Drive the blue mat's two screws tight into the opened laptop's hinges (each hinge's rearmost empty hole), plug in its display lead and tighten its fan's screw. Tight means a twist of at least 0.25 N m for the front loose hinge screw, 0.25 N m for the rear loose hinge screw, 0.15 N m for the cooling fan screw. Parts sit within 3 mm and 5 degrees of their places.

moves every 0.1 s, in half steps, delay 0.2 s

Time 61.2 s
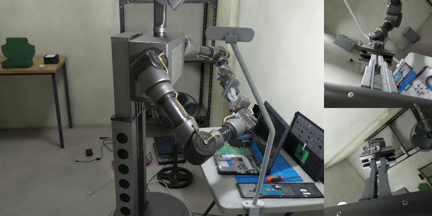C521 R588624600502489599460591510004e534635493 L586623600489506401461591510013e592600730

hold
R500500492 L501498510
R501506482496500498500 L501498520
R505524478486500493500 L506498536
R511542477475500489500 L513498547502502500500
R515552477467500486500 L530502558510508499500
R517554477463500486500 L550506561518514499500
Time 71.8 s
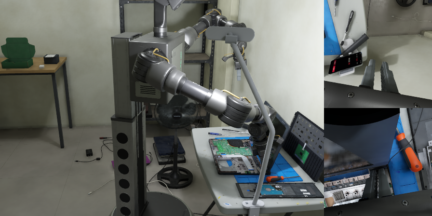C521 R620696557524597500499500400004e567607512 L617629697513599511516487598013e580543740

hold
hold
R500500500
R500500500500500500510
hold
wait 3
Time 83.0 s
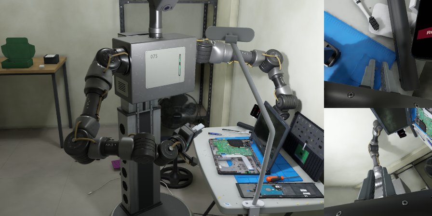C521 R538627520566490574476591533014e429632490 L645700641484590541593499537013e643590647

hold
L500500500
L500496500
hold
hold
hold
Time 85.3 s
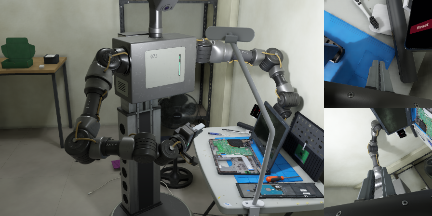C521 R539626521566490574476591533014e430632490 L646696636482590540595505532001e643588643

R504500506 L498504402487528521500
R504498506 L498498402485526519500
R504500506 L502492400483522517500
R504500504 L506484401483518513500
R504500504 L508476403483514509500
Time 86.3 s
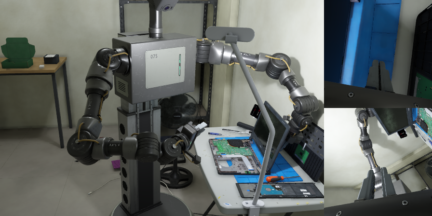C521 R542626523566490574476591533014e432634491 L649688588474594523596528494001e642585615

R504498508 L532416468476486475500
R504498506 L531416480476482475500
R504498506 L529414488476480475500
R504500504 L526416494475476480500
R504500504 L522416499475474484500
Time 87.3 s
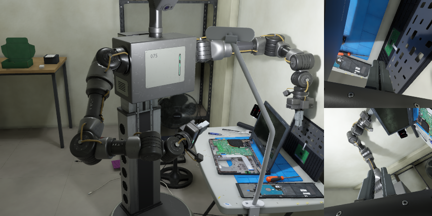C521 R544626525566490574476591533014e434634491 L660647577501598479597504523001e643567650

R504500504 L447464477490488537500
R504498504 L436466476494490538500
R504500506 L426464476496492540500
R504500506 L419456479498492538500e500490498
R504500506 L413450483500492536500
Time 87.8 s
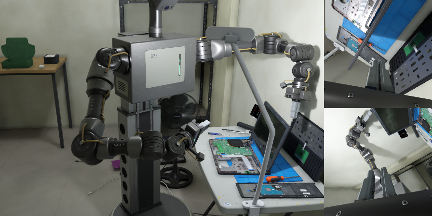C521 R545626527566490574476591533014e435635492 L647637571477592468588534534001e643567651

R504498506 L411448489502494530500
R504498504 L409448492504494526500
R504498504 L409448494504494526500
R504500504 L411452491504492526500
R504500506 L411464487504492532500
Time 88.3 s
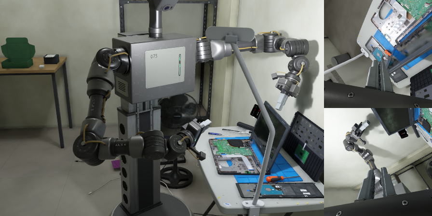C521 R546626528566490574476591533014e437636492 L625624568455583467573556540001e643565652

R504500506 L411476481502494536500
R504498506 L418490475498494540500
R504500506 L428500470496494540500
R506500506 L436508470496494540500
L440512468494496540500e504534492
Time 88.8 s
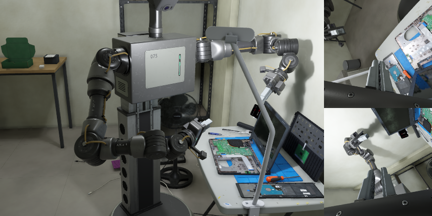C521 R547625529566490574476591533014e438636492 L603617563435567465551573545001e643570652

R504498504 L440516466492496541500e503538488
R504498504 L440516464492496541500e499546484
R504498506 L440516464492496541500e501552478
R504502506 L438518464492496541500e498558474
R504498504 L432516462490494541500e496562472
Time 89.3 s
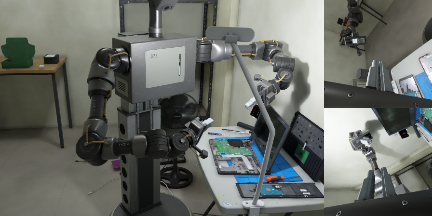C521 R549625530566490574476591533014e439637493 L588620555417540460522588542001e644580648

R504500504 L426514462490494541500
R504500506 L418510463492494539500
R504500506 L414506463492494535500
R504498506 L420504469494494528500
R504498504 L430502474495494520500
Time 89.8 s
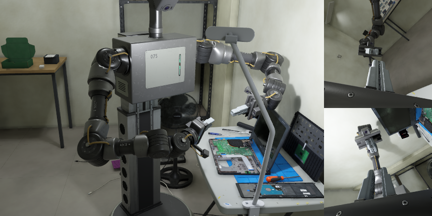C521 R550625532566490574476591533014e440637493 L569623546410507456489592537001e642597639

R504498506 L445500477
R504500506 L455498481498496504500
R504500504 L469498484500498502500
R502500502 L479500489
hold
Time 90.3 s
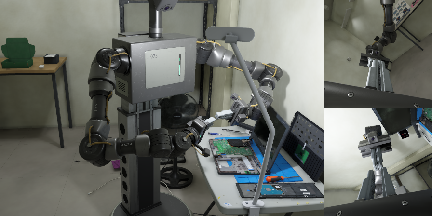C521 R551625533566490574476591533014e441638493 L554623540412494453476591533001e639606631

hold
L500500500
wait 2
B500500502
B500500508
B500500518
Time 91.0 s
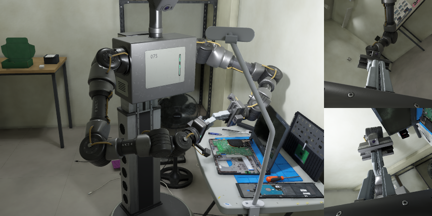C521 R551625533566490574476591533014e442638493 L552623538412494453476591534001e639607630

B500500530
R502500502 B500500540
L502500504 B500500548
R502500504 B500500556
B500500564
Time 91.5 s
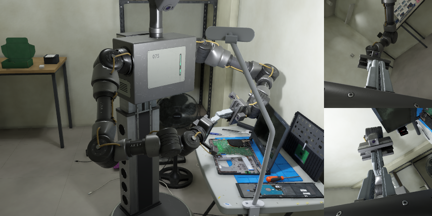C521 R559625539559490580473591531014e455638489 L559623545417494445473591531001e636607647

B500500571
B500500576
B500500581
R500498502 B500500584
B500500586
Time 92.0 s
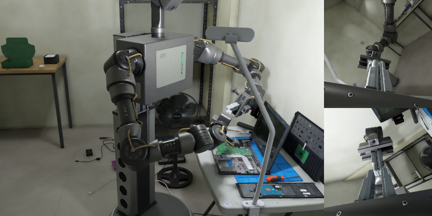C521 R575625559538490592467591524014e488638486 L574623565432494427467591524001e623607683

B500500587
R500500500 B500500585
B500500584
B500500581
B500500577
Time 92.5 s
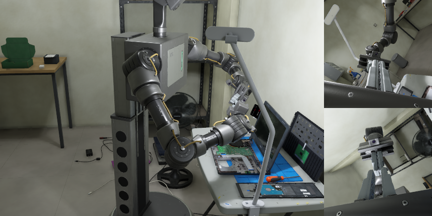C521 R587625589509490599461591512014e527638492 L585623594458494410461591513001e596607722

B500500571
B500500565
B500500557
R500500498 B500500549
B500500540
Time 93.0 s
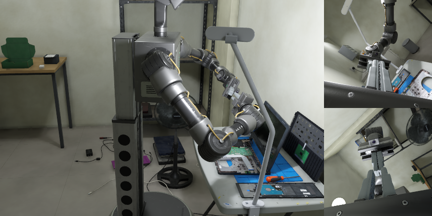C521 R591625616483490598459591502014e556638506 L587623620482494402459591502001e566607745

R500500496 B500500530
B500500520
B500500510
L500500496
R500500498
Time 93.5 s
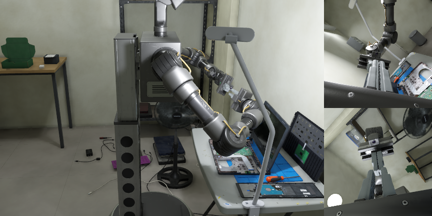C521 R590625628472490595459591497014e566638513 L585623632494494400459591497001e553607753

hold
hold
hold
R496498506
R493498512
R491498517
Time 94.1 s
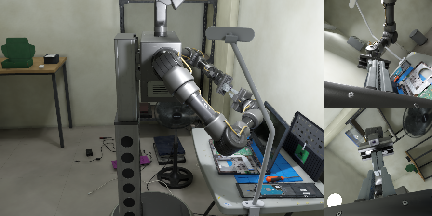C521 R590625628471490595459591497014e566638513 L585623631494494400459591497001e553607753

R493498514
R495498512
R497498510
hold
hold
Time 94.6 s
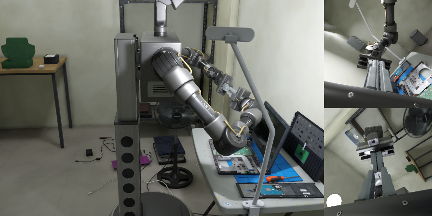C521 R588625631471490595459591497014e566639516 L585623631494494400459591497001e553607753

hold
R500500500500500500494
hold
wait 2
R500498500500500500496
hold
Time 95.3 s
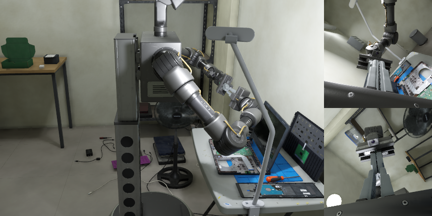C521 R588624632471490595459591497009e566639516 L585623631494494400459591497001e553607753

L500500500500500500490
R500500500500500500497
hold
R500500500500500500497
hold
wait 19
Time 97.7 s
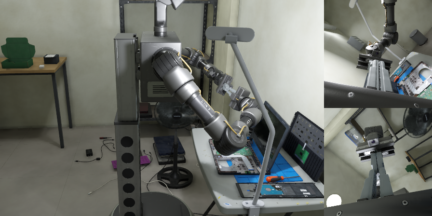C521 R588624632471490595459591497008e566639516 L585623631494494400459591497001e553607753

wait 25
R500500500500500500505
hold
hold
hold
hold
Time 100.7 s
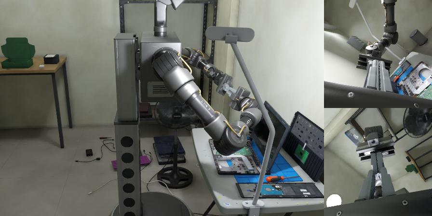C521 R588624632471490595459591497013e566639516 L585623631494494400459591497001e553607753

R498498502
R498498504
hold
R498500504500500500495
R498500502
R498500502500500500495
R498498502500500500497
hold
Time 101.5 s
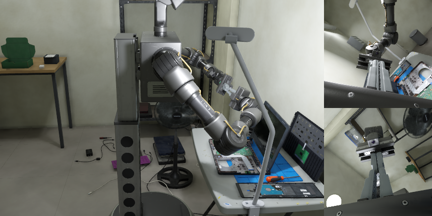C521 R588624632472490595459591497007e566639516 L585623632494494400459591497001e553607753

hold
hold
R498500502502500500497
hold
hold
hold
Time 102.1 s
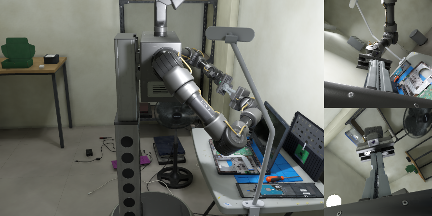C521 R588625632472490595459591498004e566639516 L585623632494494400459591497001e553607753

L500500500
L500500502500500500513
hold
R498498502
hold
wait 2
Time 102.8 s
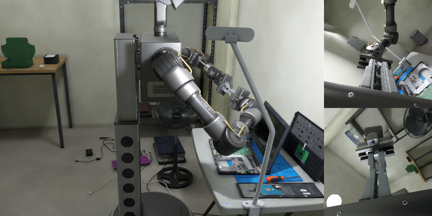C521 R588625632472490595459591497004e566639517 L585623632494494400459591497014e553607753

R502500492500498500500 L500500506
R507506486498498498500 L501502514
R517524491487492491500 L502502528
R526538502479486485500 L502506536504500498500
R531546512475482482500 L500516532510502495500
R531550514473482480500 L499530522518506493503
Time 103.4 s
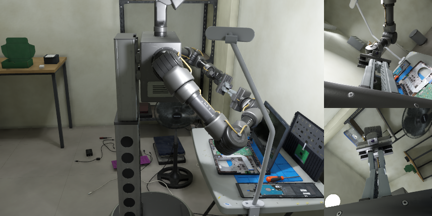C521 R590627630468496595463593492004e571634517 L586624636494495400459591498014e550605755

R529548512473482478500 L495538510524508493500
R529546508471482478500 L494544506529508490505
R524546507471484478500 L492548506531508488500
R522544507469486478500 L495548508531510486500
R520544507469486478500 L495548508531510488500
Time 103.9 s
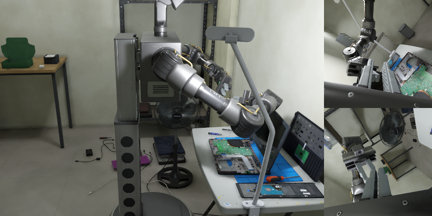C521 R598639633455524586483592466004e587617527 L585632640489514402466592517019e552599756

R520542507471486478500 L495546508531510488504
R518544505471488478500 L495548510531508488500
R516544503470488476500 L495546510531508488500e527472486
R514544501470488476500 L495546510531508488500
R516542501470490476500 L497546510531510488504
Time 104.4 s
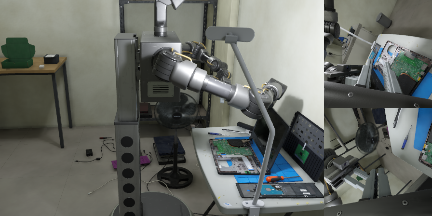C521 R603651635453553571506582443004e595604539 L584645643485541410478587543023e558594754

R516544499470490476500 L497548510531510488500
R514544499472490474500 L497546510531508488500
R512544497472490474500 L495544512531508488500
R510544497472490474500 L495544512531508490504
R510544495472492474500 L497544512531510488500
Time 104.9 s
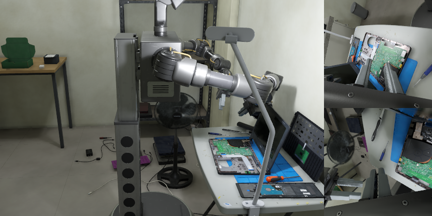C521 R607662635462578550528561426004e598596551 L583656645484565425490574566027e565589748

R510544493472492474500e500480540 L499546514531510488500
R508544494474492472500 L499544514531510488500
R507542492474492472500 L497544512531508490500
R505540492474492472500 L497542512531508490500e539488454
R503538490476492471500 L497542514531508488500
